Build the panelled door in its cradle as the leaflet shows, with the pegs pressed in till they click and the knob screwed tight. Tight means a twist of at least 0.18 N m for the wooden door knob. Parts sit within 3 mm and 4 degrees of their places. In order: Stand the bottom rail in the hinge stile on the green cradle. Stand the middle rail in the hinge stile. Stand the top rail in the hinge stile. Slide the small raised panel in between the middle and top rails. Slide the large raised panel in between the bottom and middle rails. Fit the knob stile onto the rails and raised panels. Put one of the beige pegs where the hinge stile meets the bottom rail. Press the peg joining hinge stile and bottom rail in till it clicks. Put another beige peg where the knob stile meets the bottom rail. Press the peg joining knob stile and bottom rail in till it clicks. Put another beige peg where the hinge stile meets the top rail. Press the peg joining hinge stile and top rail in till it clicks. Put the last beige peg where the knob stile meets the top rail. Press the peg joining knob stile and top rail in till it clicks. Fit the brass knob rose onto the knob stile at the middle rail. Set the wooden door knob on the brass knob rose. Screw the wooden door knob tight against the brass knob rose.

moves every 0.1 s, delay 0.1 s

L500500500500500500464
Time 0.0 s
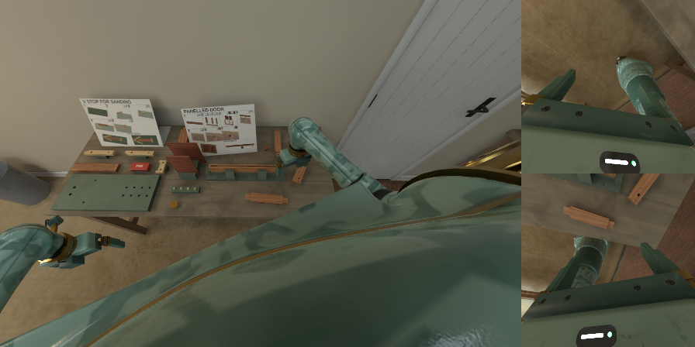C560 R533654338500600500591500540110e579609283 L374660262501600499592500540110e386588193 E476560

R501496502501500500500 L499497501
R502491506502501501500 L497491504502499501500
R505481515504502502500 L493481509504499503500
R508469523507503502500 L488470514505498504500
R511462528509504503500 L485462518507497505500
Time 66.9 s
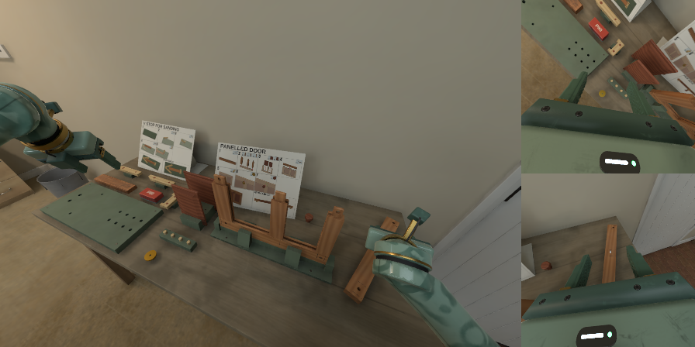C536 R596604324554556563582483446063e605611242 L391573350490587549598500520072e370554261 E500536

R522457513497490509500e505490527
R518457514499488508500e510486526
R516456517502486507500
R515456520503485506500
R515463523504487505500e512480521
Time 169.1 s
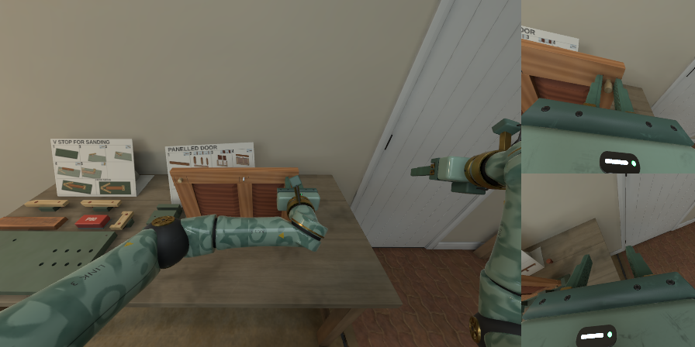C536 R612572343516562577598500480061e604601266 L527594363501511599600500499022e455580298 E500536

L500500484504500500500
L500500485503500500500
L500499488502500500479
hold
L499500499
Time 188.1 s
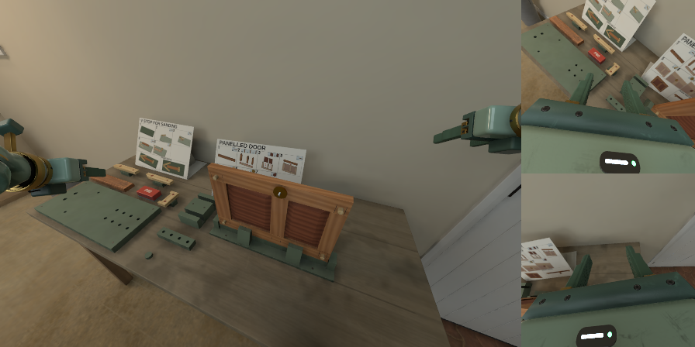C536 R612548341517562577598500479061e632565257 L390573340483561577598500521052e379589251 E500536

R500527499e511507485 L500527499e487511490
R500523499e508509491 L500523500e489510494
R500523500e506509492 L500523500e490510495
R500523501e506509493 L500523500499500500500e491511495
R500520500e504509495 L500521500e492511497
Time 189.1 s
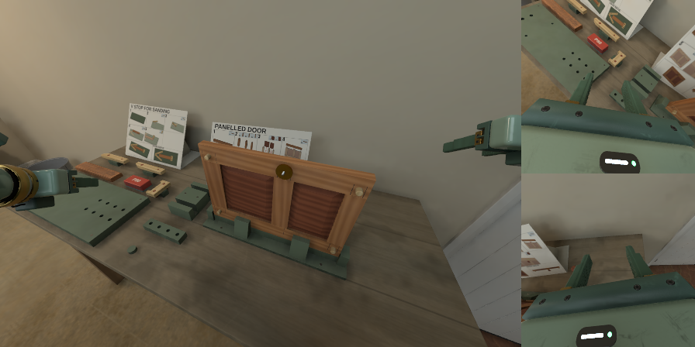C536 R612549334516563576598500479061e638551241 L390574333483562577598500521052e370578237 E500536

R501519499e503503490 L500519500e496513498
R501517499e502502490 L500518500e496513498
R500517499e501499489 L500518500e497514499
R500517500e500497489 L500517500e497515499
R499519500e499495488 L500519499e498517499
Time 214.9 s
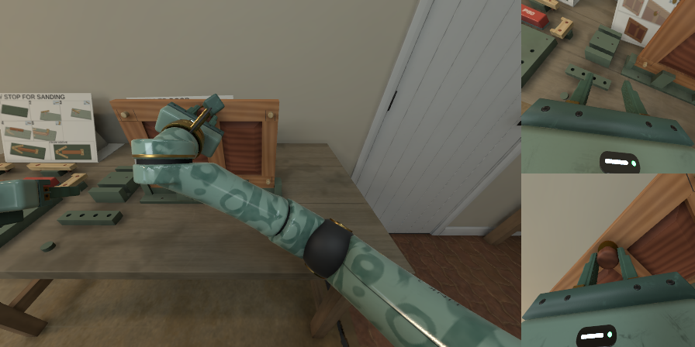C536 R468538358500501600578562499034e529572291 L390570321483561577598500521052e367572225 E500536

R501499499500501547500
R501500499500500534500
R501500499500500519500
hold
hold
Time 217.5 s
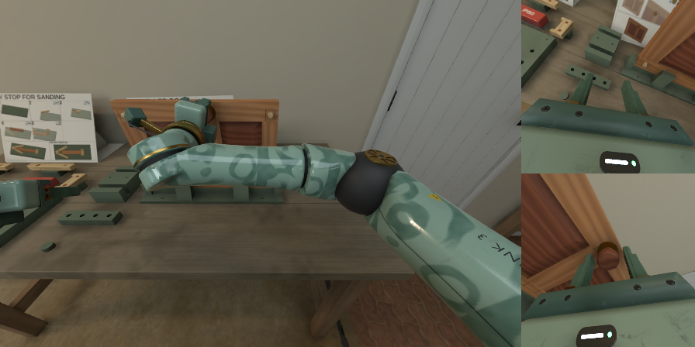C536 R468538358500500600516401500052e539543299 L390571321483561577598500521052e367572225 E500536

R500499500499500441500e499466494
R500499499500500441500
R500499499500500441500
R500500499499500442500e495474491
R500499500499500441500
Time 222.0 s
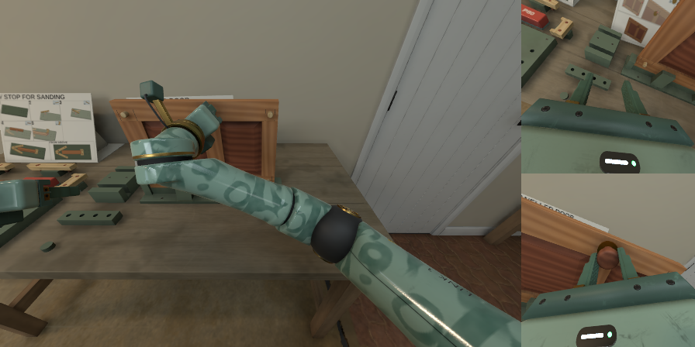C536 R468538358500501600587451500034e531568293 L390570321483561577598500521052e366572225 E500536

R500499499500500559500e497505496
R500499499500500559500e499502499
R500499499501501558500e500500500
R500499499501501558500e499502499
R501499500500500557500
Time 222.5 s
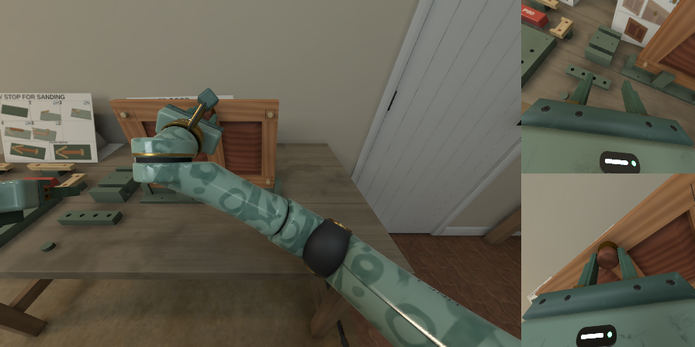C536 R468538358501501600585553499034e529572291 L390570321483561577598500521052e367572225 E500536

R501499499500500547500e492512490
R501500499500500534500
R500500499500500518500
hold
R500500499500500501500
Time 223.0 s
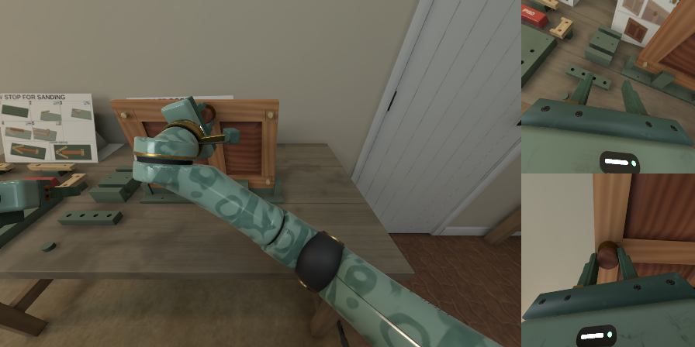C536 R468538359500501600527596499034e526576287 L390571321483561577598500521052e367572225 E500536

hold
hold
R501499500499500503518
R501499500499500505500
R500500499500500501500
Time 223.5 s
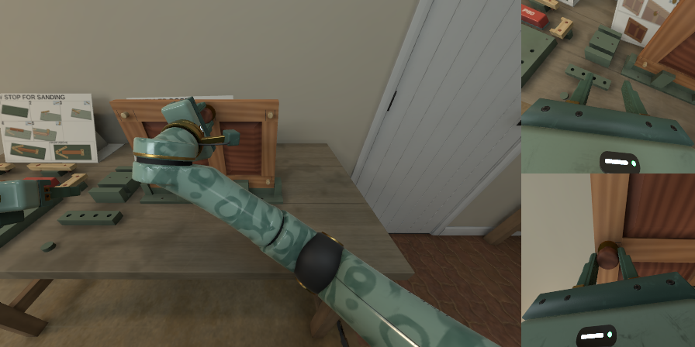C536 R468538359500501600524597499049e525577287 L390571321483561577598500521052e367572225 E500536

R500499499500500494500
R500499499500500484500
R500499499500500474500e508491509
R500500500500499460500
R501499500500499448500e514482514
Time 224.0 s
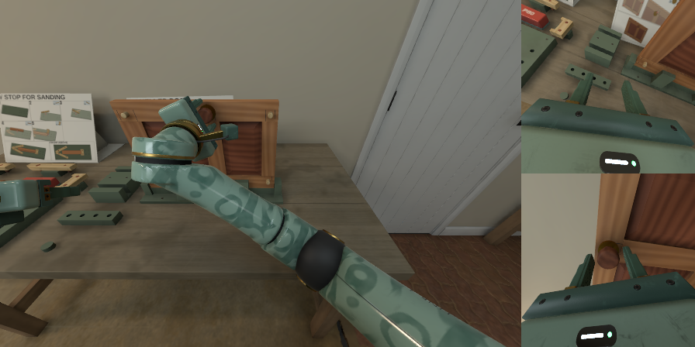C536 R468538358501501600549587499052e528573290 L390570321483561577598500521052e367572225 E500536

R501499499500500442500
R500499499500500442500e513476513
R500500500500500441500
R501499500500500442500e512474511
R500499499499500441500
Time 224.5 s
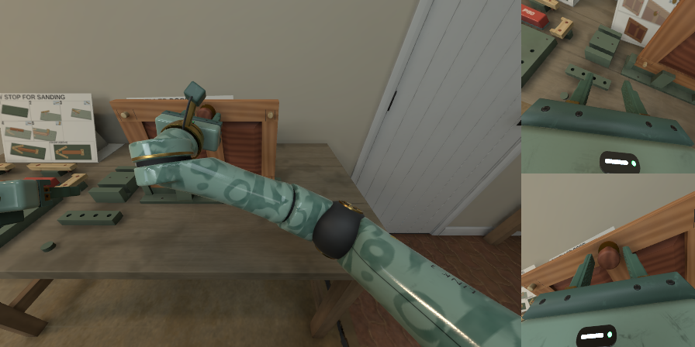C536 R468538358501500600600499499052e535561296 L390571321483561577598500521052e367572225 E500536

R500499499499500442500e509471507
R500499500499499442500
R500499500500499442500e508469504
R500499499500500441500
R500499499500500442500e503468500
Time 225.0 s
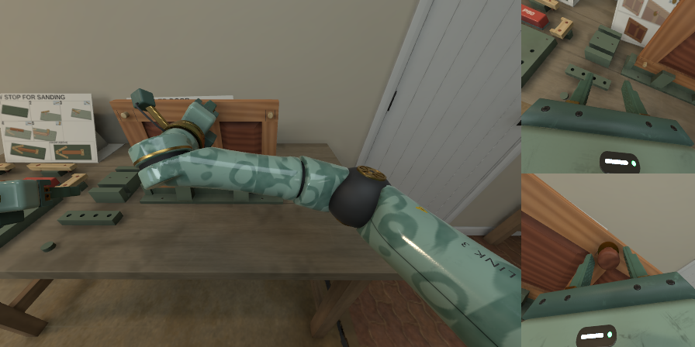C536 R467538359500500600555417500052e539549299 L390571321483561577598500521052e367572225 E500536

R500500500499500442500
R500499500499500442500e500469497
R500499499500500442500
R500499499500500442500e498469493
R500499499500500441500
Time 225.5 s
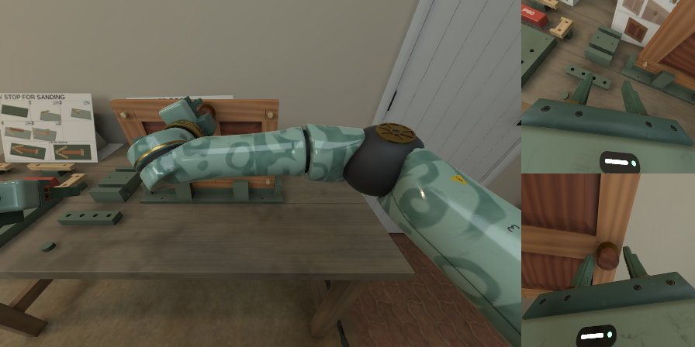C536 R468538359500500600453412500052e539533298 L390571321483561577598500521052e367572225 E500536

R500499499500500441500
R500500499499500441500e494476490
R500500499499500442500
R500499499500500442500e493478488
R500500500500500442500
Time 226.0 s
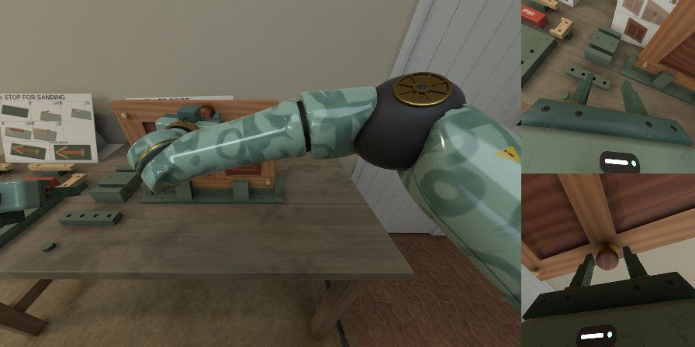C536 R468538359500501600400500500052e536519293 L390571322483561577598500521052e367572225 E500536

R500500500499500442500e494488492
R501499499499500441500e498492495
R501499499500500441500e500497498
R500500499500499441500e501501501
R500500500500500441500e500499499
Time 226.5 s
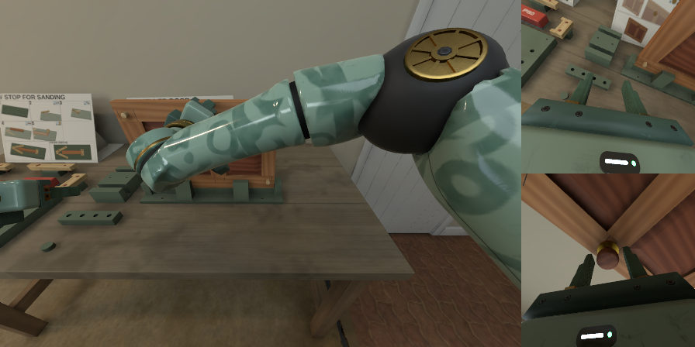C536 R468538359500501600463593499052e534513289 L390571321483561577598500521052e366572225 E500536

R500499499500500443500
R500499499500500453500
R500499499500500466475
R501499500500500479500
R501499500500500489500
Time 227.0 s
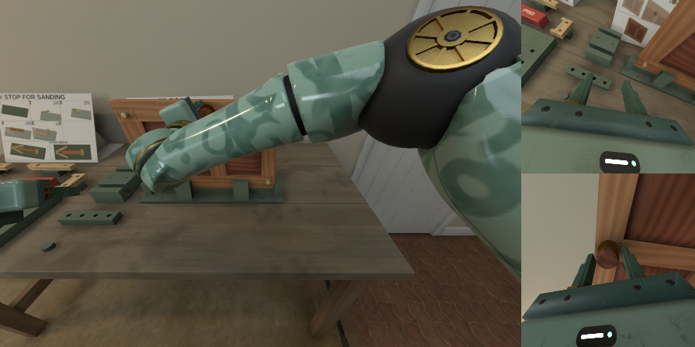C536 R468538359500501600544590499034e532510286 L390570321483561577598500521052e367572225 E500536

R500499499500500498500
R500499499500500506500
R500499499500500516490
R501499500500500527500
R501499499500500541500
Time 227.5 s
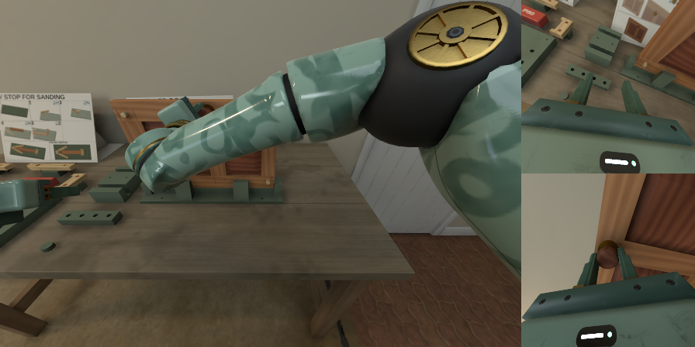C536 R468538358500501600535594499034e533511288 L390570321483561577598500521052e367572225 E500536

R501499499500500553500
R500500500500500558500
R500500500500500560500
R500500499500500559500
R500500500499500560500e506521510
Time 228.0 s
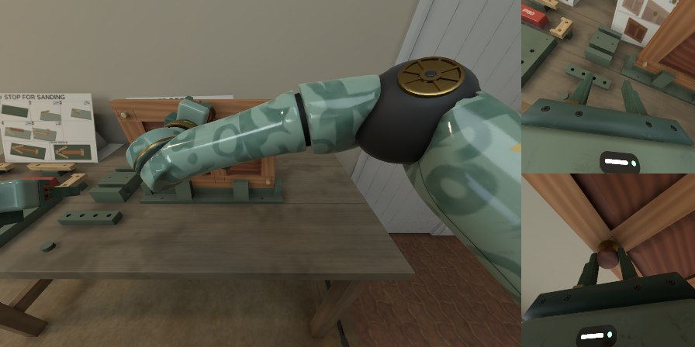C536 R467537359500501600441581499034e537521294 L390570321483561577598500521052e366572225 E500536

R500501500499500560500
R500501499500500559500
R500501500500500559500e504527508
R499501500499500560500
R499501500499500559500
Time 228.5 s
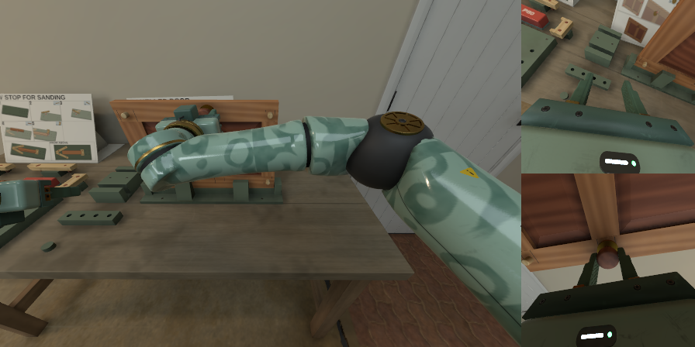C536 R468537359500500600400496500034e539531298 L390571321483561577598500521052e366572225 E500536

R499501500500500560500e499531503
R499501499500500559500
R499501499499500559500
R499500499499500560500e494531498
R499500499500500560500
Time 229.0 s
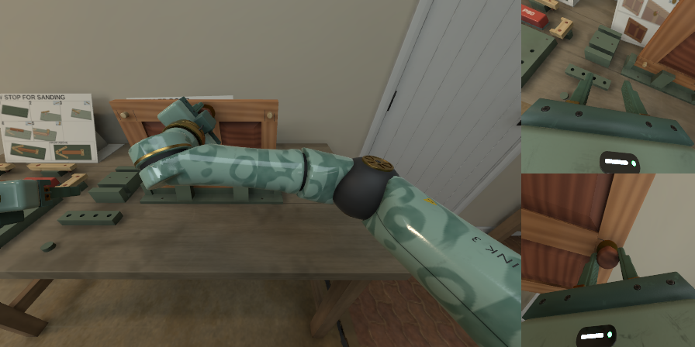C536 R468538359500500600458409500034e539548299 L390571321483561577598500521052e366572225 E500536

R499500499500500559500e491528494
R499500499500500558500
R499499499500500559500
R499499499500500560500e488525490
R500499499500500559500
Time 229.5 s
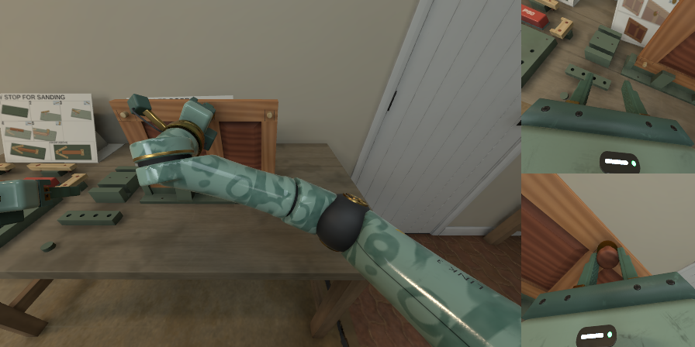C536 R468538359500501600570428500034e533566294 L390571321483561577598500521052e366572225 E500536

R500499499500500556500e488520488
R500499499500500547500e493511492
R500499499501500535500e498503498
R500499499501500525500e501500501
R500499499500500518500e501498502
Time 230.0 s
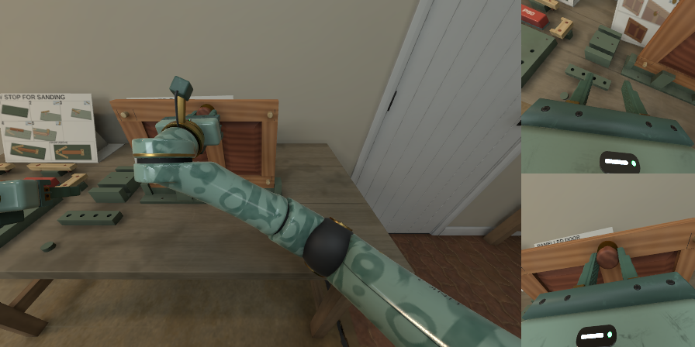C536 R468538359501501600600505499034e529571291 L390571321483561577598500521052e367572225 E500536

R500499499500500516500
R500499499500500515500
R500499499500500515500e500500500
R500499499500500516500e503497502
R501499500501500516500
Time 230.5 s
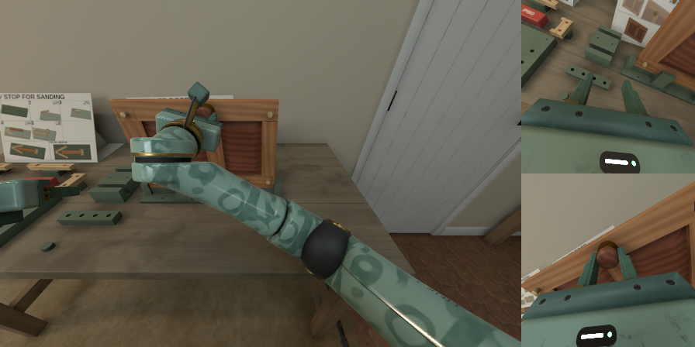C536 R467538359501501600594534499034e529571291 L390570321483561577598500521052e366572225 E500536

R501499499501500515500e502500501
R500499499500500515500e502498501
R500499499500500515500
R500499499500500516500e499503498
R501499499500500516500e501501500
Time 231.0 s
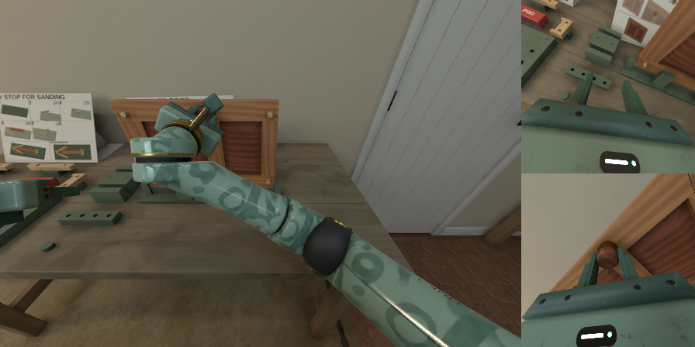C536 R467538359501501600583556499034e529571291 L390571321483561577598500521052e366572225 E500536

R501499500500500516500e502498502
R501499500500500515500
R501499499501500509500
R500499499501500504500
hold
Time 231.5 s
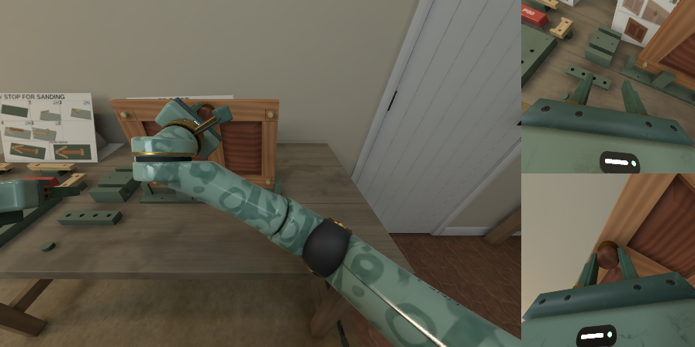C536 R468538359501501600567574499034e529572291 L390570321483561577598500521052e367572225 E500536

hold
R500499499500500508500
R500499499500500514500
R500499499500500517500
R500500500500500517500e498504497
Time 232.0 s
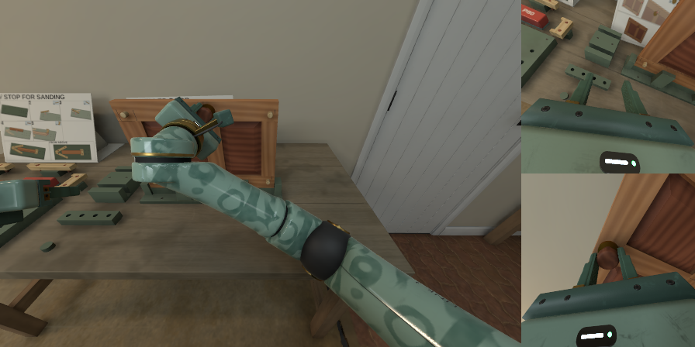C536 R468538359501501600558582499034e527573289 L390570321483561577598500521052e366572225 E500536

R500499499500500517500
R501499499500500517500
R500499499500500514500
R500500500501500509500
R500499500501500507500
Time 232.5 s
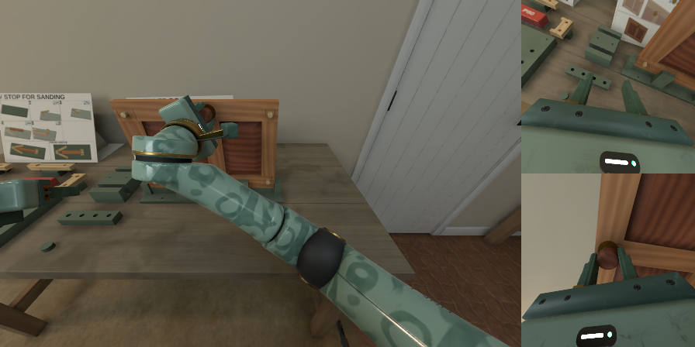C536 R467538359501502600537593498034e526575288 L390570321483561577598500521052e366572225 E500536

R501499499500500506500
R500499499500500507500
R500499499500500507500
hold
hold
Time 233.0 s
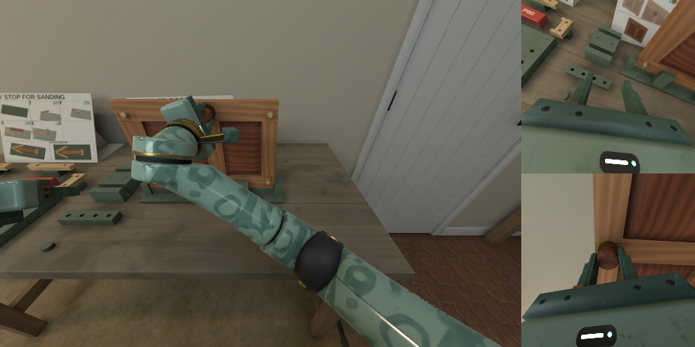C536 R468538359501501600528596499034e525576287 L390570321483561577598500521052e367572225 E500536

R500500499500500502526
hold
R500499498
hold
R501499494
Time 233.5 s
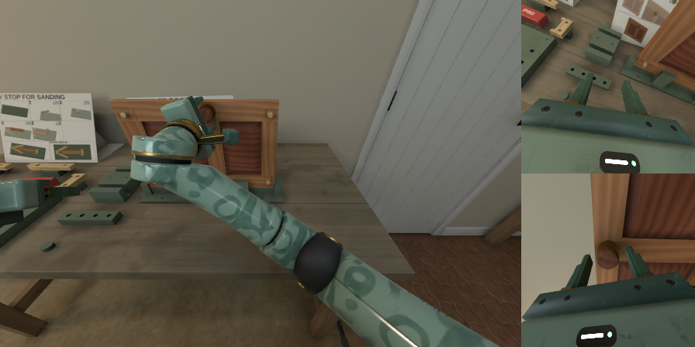C536 R467538358501501600526597498060e525576287 L390570321483561577598500521052e367572225 E500536

R501499488
R500499478e499508495
R500499470e499508495
R501499464e499508495
R500499463e499505496
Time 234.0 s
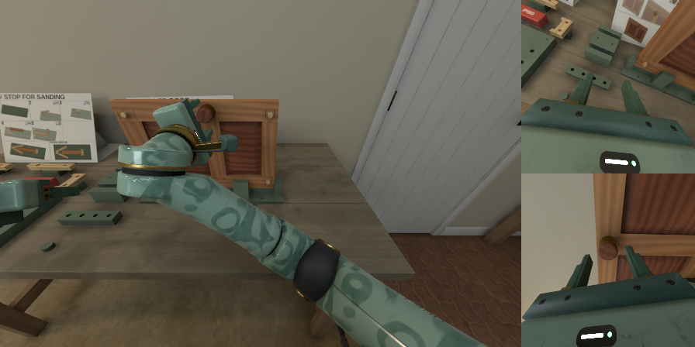C536 R467537348500501600525597499060e524580284 L390570321483561577598500521052e367572225 E500536

R500499472e499502498
R501499482
R501499492
hold
hold
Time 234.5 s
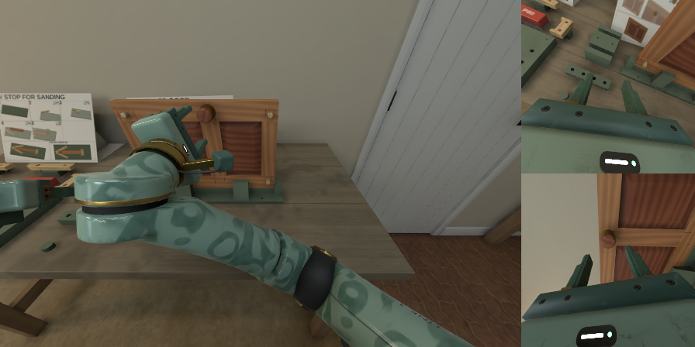C536 R467537337500501600525597499060e523581283 L390571321483561577598500521052e367572225 E500536

hold
hold
hold
R500500499
hold
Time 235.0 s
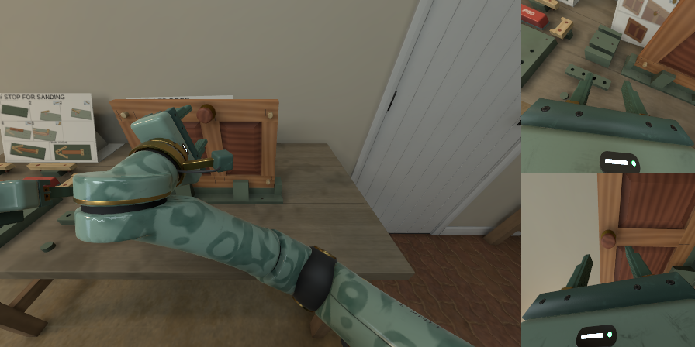C536 R467537338501502600525597498060e523581283 L390571321483561577598500521052e367572225 E500536

hold
hold
hold
hold
hold
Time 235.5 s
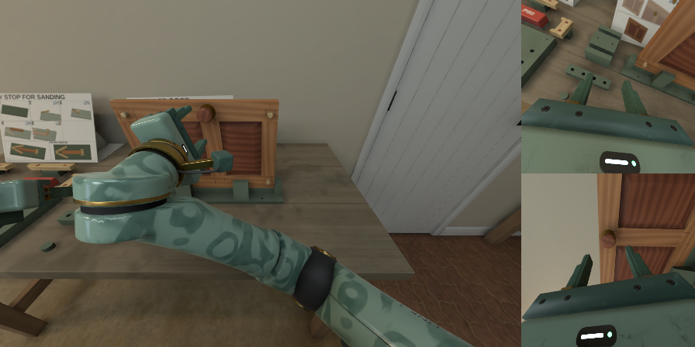C536 R467537337501502600525597498060e523581283 L390571321483561577598500521052e367572225 E500536

done
